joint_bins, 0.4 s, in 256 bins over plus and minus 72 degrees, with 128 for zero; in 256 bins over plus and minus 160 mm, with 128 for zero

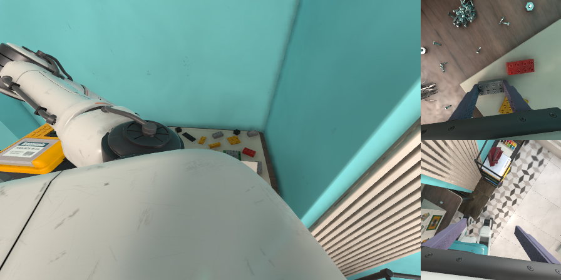R joints 133 39 -97 110 -51 98 -108, 343 -144 419, 0 0 -100, 0 -100 0, 128. L joints 70 135 -126 93 -71 40 77, -56 650 30, 0 0 -100, 73 68 0, 62. Torso joints 377. Base. Head 73 40. Camera 94 82 607, 22 74 -64, 96 -29 0

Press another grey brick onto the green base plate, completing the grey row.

128 128 128 128 128 128 128 255 115 128 147 148 119 132 134 105 128 128 128 128 128 128
